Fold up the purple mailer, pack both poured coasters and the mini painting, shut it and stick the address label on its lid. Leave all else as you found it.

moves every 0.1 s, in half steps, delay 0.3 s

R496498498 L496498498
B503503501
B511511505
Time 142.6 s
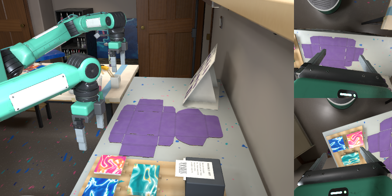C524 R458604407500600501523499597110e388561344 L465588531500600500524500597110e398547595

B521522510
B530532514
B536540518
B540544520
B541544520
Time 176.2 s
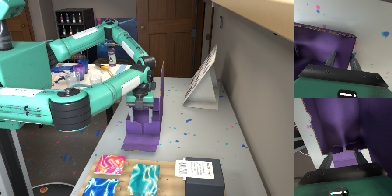C524 R492633482500600505599500490069e447575397 L498641534503600497512503599044e448554608

L524494511494500460488e480514532
L524492511495500459490e480532537
L518492512497498460490e480536537
L510492507496498461490e482528529
L505492507498498470491e488516518
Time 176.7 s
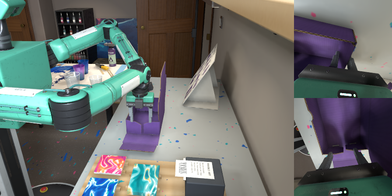C524 R491633482500600505599500489069e447575397 L504641536536593496513500599020e444557615

L503496504500498479500e494512511
L503506504
L503522504
L503530504502498496490
L501538503
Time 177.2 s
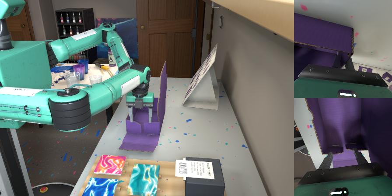C524 R491633482500600505599500490069e447575397 L505641536555583493513500599014e440562620

L502552501504494500497e519518485
L500562500e522520480
L500556500503494504500
hold
hold
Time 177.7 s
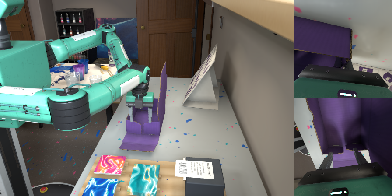C524 R491633482500600505599500489069e448575397 L505644537557582492514500599010e440563621

L503530499
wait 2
R486492488499492497460
R477464476501482494460e488474468
R480456466505472491460e479472450
R487466461505466491460
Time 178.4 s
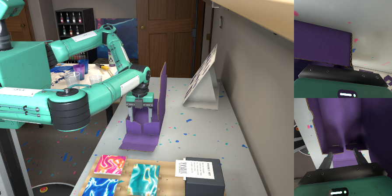C524 R491633482500600505599500489069e448575397 L505646537556583492514500599010e441564620

R492482459505464491474
R493488462507464492500
R493492462506464494500
R495496463504464493500
R497500464505464491500
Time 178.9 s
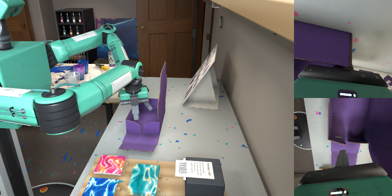C524 R487626474506599508599493514000e443571386 L505646537556583492514500599010e441564620

R498504462507464492500
R499508463506464494500
R500512466506464494500
R499516468507464492500
R500518466505464491500
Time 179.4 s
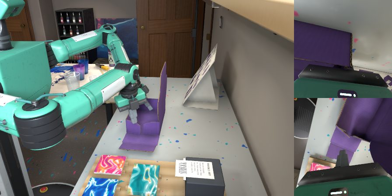C524 R485625463509598517586484548000e435574372 L505646537555583492514500599010e441564620

R502522467505464491500
R504522468507464492500
R502526467506464494500
R502524467505464491500
R503524470505464491500
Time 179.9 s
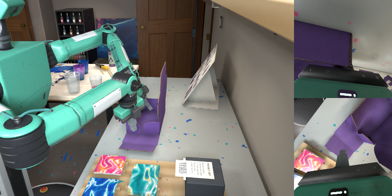C524 R485629455510596525564475572000e428580363 L505646537555583492514500599010e441564620

R503524470507464492500
R503526470507464492500
R502526467507464492500
R502524467504464493500
R503522470504466493500e484510487
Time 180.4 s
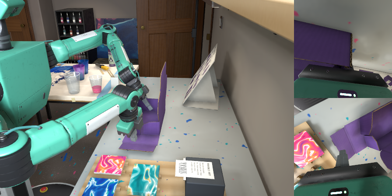C524 R486635447508594533535467587000e422586357 L505646537555583492514500599010e441564620

R502516483503478495500
R502506492
R501500498
hold
hold
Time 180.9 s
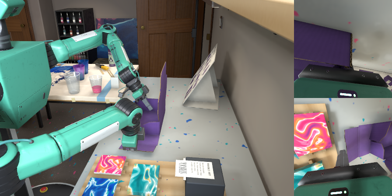C524 R486641440504592538509462592000e418589354 L505646537555583492514500599010e441564620

R494522503502506501500
R486540508502512501500
R489540512500510500500
R499524515
R505508516
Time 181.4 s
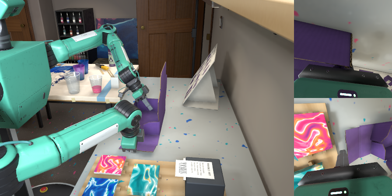C524 R485643441505592538512462592000e418589353 L505646537555583492514500599010e441564620

R504496518
R505476528503500499500
R508458536505500498520
R508448548507500499500
R509448550509500500540
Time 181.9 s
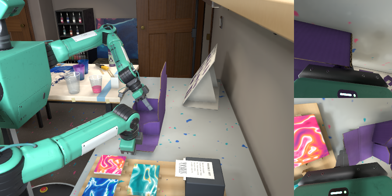C524 R485645445507592538515461591000e419591355 L505646537555583492514500599010e441564620

R511450551513500498500
R511456551515500497528e521490520
R511464559515500497500
R512476566514500499506
R514490576514500499500
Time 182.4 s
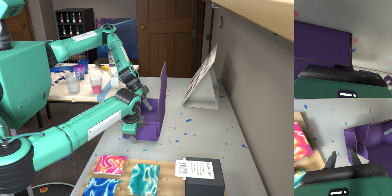C524 R487632458508588546514453587066e425588360 L505646537555583492514500599010e441564620

R515502581513498498496
R514516578511498497500
R513524568505500498495
R511520556489500503500
R509512546472500505497
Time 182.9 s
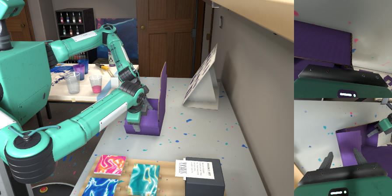C524 R491630477510582556513443581068e433591370 L505646537555583492513500599010e441564620

R505512528463500505500
R501518510460500506500
R500524500460500506500
R501528498460500506492e527464563
R500534496462500507500e525470563
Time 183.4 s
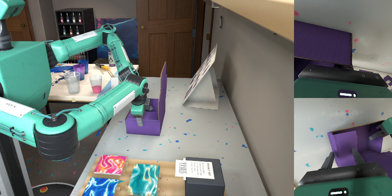C524 R492634487506593537515463592060e443585386 L505646537555583492513500599010e442564620

R502534492463500505492
R507528488469502490500
R515520485478502474490
R519508481485500465500
R524500481491500461488
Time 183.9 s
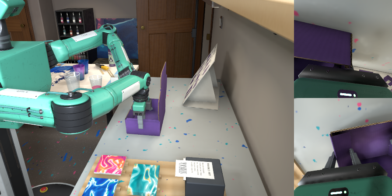C524 R493642486505600505516495599044e449578401 L505646537555583492513500599010e442564620

R524494481494500460500
R522492480494500460490
R514492483492502459490
R508490489494502460490
R505490491496502470491
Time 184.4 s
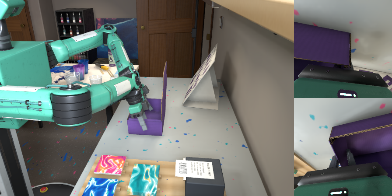C524 R497642483537593496515498599019e448572398 L505646537555583494512500599009e442564619

R504496493496502482492
R504508493496502491500
R504522493
R505530496
R505538496498504499495
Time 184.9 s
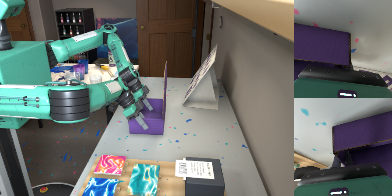C524 R498641482556583493515498599013e448571398 L505646537555583494511500599009e442564619

R504550497
R504558497
R503544499
R503540499
hold
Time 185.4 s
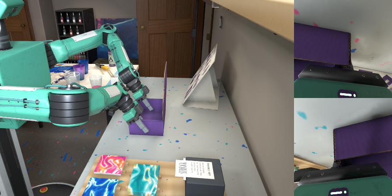C524 R498645481558582494515497599010e448574398 L505646537555583494511499599009e443564618

hold
hold
hold
hold
L501512503499502497519
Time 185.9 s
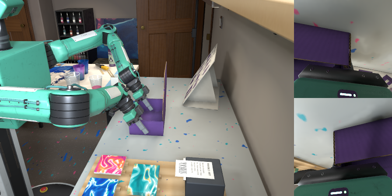C524 R498646481556583493515498599010e448574398 L505646537555583494511499599009e443564618

L499492502500500500500
L489458503500500512500
L482424504503500524500
L482410504500500534500e483446502
L493416505493502537472e486458501
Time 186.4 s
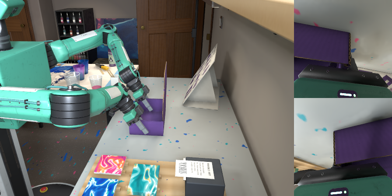C524 R498647481556583493515498599010e448574398 L504643537552585495511499599028e442562619

L509428512486504538500e484476509
L522444523481504535500
L530456537477504533500
L533466548477504533500
L540470551478504531500
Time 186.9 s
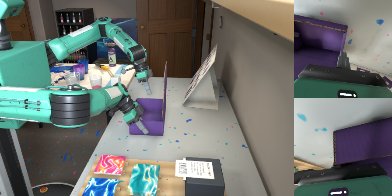C524 R498647481556583493515498599010e448574398 L503623540522597487512510599000e437554621

L552472547476504528500
L577476530473504520500
L591482513475502509500e547514455
L563492489485500503500e537508461
L522498473e519502478
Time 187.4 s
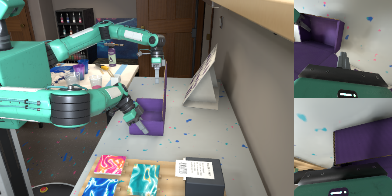C524 R498647481556583493515498599010e448574398 L514615551497594467510533594000e438558622

L492500477
L480500487
R504530500497502496500 L470502488
L463502484
L457502474
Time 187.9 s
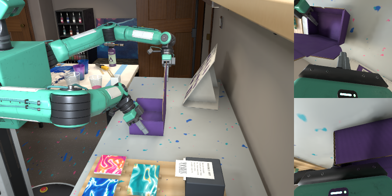C524 R498647481556583493515498599010e448574398 L522613549495591459510542590000e444560616

L454500464
L460502451e494490503
L467502443498500499500
L480502437498498492500
L490502438498496483500
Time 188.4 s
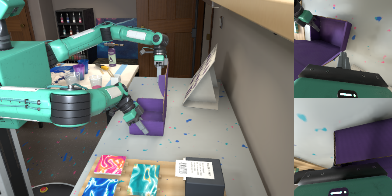C524 R498647481555583492516499599010e448574398 L512613543495591459510542590000e440559620

L499500443497496480500
L502500451496496482500e505490491
L503500470497498489500
L499500493499500497500
L488500530501502507500
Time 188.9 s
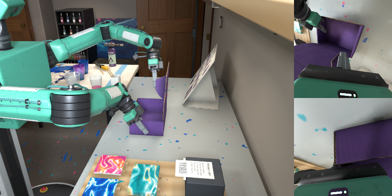C524 R498647481555583493516498599010e448574398 L509613528508590457513542590000e441557619

L476500562501504514500
L471506582499504518500
L469516579499504518500e467518536
L458530536497502514500e474514527
L445540488495502509500
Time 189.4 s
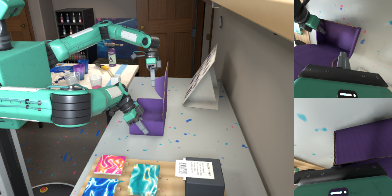C524 R498647481555583492516499599010e448574398 L505613538501590457512542590000e436559624

L449546468495502504500
L463548471
L481544481
L493540492
L499536497
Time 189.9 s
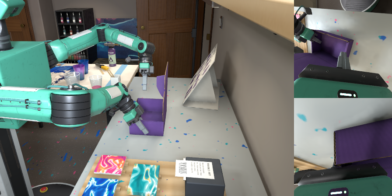C524 R498647481555583492516499599010e448574398 L494623538494589454510546588000e432564629

L501532498
L501520498
hold
hold
hold
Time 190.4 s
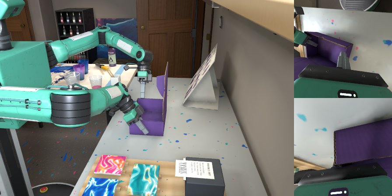C524 R498647481555583492516499599010e448574398 L492631537494589454510546588000e433566629

hold
R504514500500502496518
R502492501499500497500
R492454502500498509500 L500510500
R479414500503498524540
R468394487505496532540
R463402468504496534540
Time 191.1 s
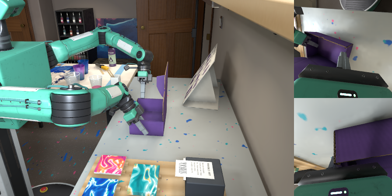C524 R498643481553585493515499599028e448572398 L493631537494588454510547588000e432567629

R461430438503496531540
R463462409504498527522
R460486394504498522500
R454500393503498520500
R447510396501500519500
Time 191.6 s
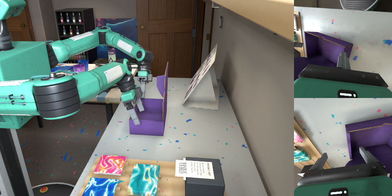C524 R490623472530595497512500599110e443562389 L493631537494588454510547588000e432567629

R444518397501500519500
R443520399503500520500e436518420
R443520401503500520500e434514428
R443518401501500519500
R446518407501498519500
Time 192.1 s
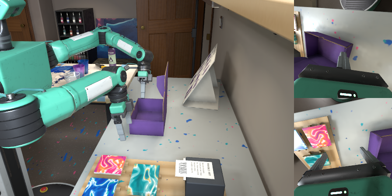C524 R476626443512599499511499599110e425565361 L493631537494588454510547588000e432566629

R465510442
R486504479500500504500
hold
hold
hold
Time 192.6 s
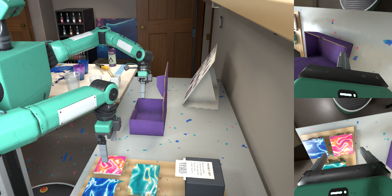C524 R466629425501600501510499599110e412568349 L493631537494589454510546588000e432567629

hold
R498538499500502500500
R498572499500504500500
R497580496
R499562497e505520503
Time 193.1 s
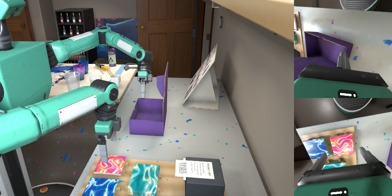C524 R466629425500600501511499599110e412568349 L493631537494589454510547588000e432567629

R498534499e505508503 Le505496496
R499510502
hold
hold
R500498500500500500468
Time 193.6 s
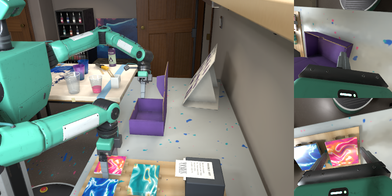C524 R466645424500600501512499599110e413575349 L493631537494589454510547588000e432566629

hold
hold
hold
hold
hold
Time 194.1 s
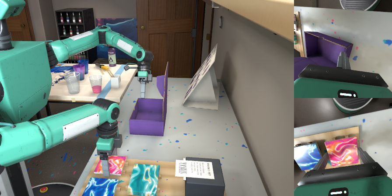C524 R466645424500600501512499599094e413575349 L493631537494589454510547588000e432566629

hold
hold
R497498501
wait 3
R504458514
R511420531
R525418555
R538442573
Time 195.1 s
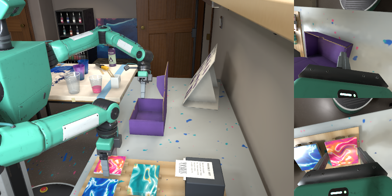C524 R466642425500600501512499599094e413574349 L493631537494589454510546588000e432566629

R547460585
R552466589e571478582
R552470589e567478586
R551472591499500497500
R547478594
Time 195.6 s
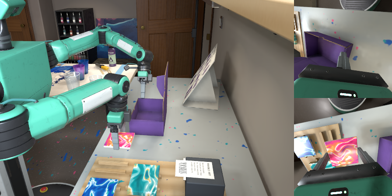C524 R476627444499600500512500599094e428567364 L493631537494589454510547588000e432566629

R544482595
R541490597
R535496599
R531498601
R531500601e530498600
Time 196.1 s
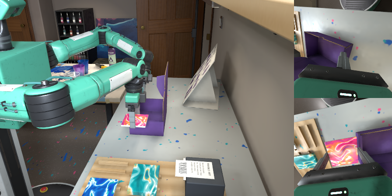C524 R487622466500600500512500599094e440564383 L493631537494588454510547588000e432566629

R531500601
R531504599
R526526587
R524552570
R515578540
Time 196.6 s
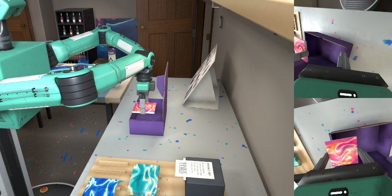C524 R496622494500600500512500599094e450564410 L493631537494588454510547588000e432566629

R508592515
R504584500
R504566497
R501546498
R499534497500500500512
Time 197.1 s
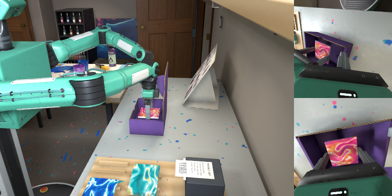C524 R501642507500600500512500599094e453575427 L493631537494588454510547588000e432566629

R499518497
hold
hold
R498498499
hold
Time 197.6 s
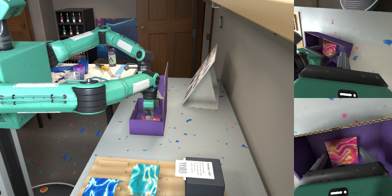C524 R501649507500600500512500599106e453580428 L493631537494588454510547588000e432566629

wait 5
R497498496
hold
hold
R500500500
R498492499
R496454500
R495412497501500498504 L498510499
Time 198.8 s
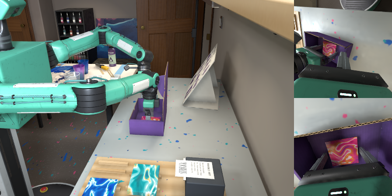C524 R501649506500600500512500599106e453580428 L493631537494588454510547588000e432566629

R491392491
R486396479
R479424446
R473454415499500502500
R469480397
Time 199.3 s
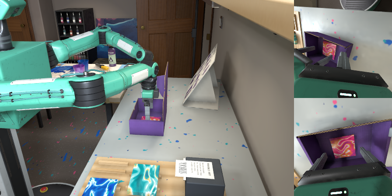C524 R500632505501600500512499599110e452569424 L493631537494588454510547588000e432566629

R467490393
R468494392e471490398
R468494392
R466496391
R465500392
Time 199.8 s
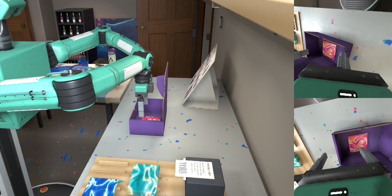C524 R493623485501600500512500599110e448565403 L493631537494588454510547588000e432566629

R464506394
R462510395
R460510394499498502500
R460510394e436508417
R461512397e431504422
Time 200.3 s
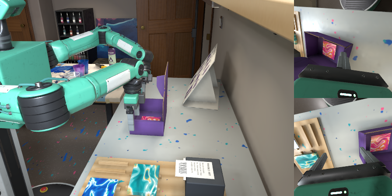C524 R484622455501600500512500599110e434565372 L493631537494588454510547588000e432566629

R461512397500500500500
R461510397
R461512397
R461510397
R460510398
